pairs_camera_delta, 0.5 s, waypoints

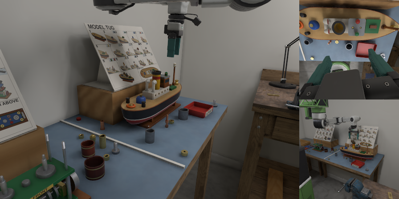R 104 -202 860, -6 94 34, 32 -30 90, 94. Base. Camera 376, 3 -95 -32

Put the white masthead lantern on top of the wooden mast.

position x=-2 y=+15 z=-12 rotation rx=-0.4 ry=+0.2 rz=-0.5 | base forward=+0 left=+0 turn_left=+0.0
